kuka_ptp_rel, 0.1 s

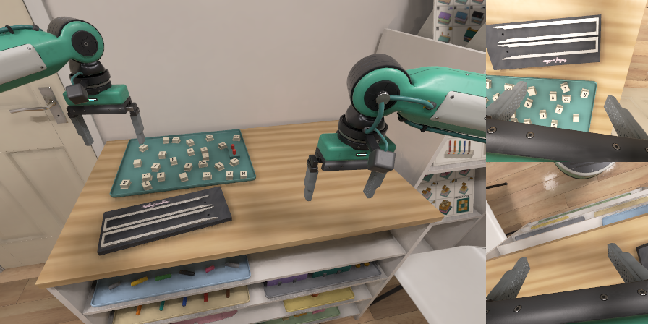R joints 108 52 -89 123 -73 97 -108, 455 -211 230, 0 0 -100, 0 100 0, 110. L joints 111 44 -97 89 105 -98 45, 630 266 260, 0 0 -100, 0 100 0, 110. Torso joints 591. Base. Head -4 38. Camera 141 -4 555, 79 -5 -61, -6 -100 0

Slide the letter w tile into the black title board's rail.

R: PTP_REL {A1 0.07, A2 0.03, A3 0.05, A4 0.15, A5 0.06, A6 0.01, A7 0.13}
L: PTP_REL {A1 0.07, A2 0.12, A3 0.03, A4 0.21, A5 0.02, A6 -0.01, A7 0.10}
SET_base({forward 19.6, left -4.0, turn_left -3.17})
